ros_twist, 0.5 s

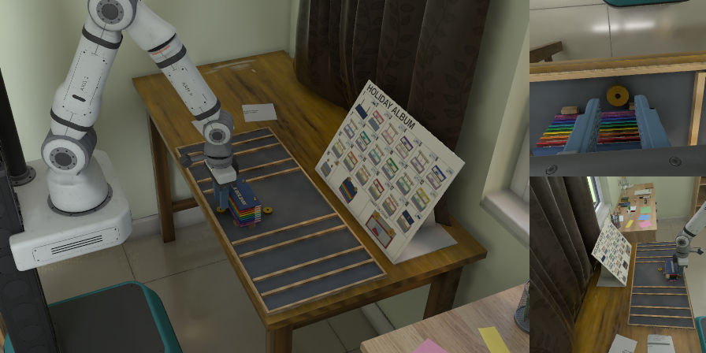R 394 -154 52, 0 0 -100, -1 100 0, 33. Camera -32 -1389 1112, 32 73 -60, 92 -40 1

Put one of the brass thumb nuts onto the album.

twist: {linear: {x: -0.004, y: 0.002, z: -0.048}, angular: {x: 0.00, y: 0.00, z: 0.00}}
gripper: {position: 0.033}
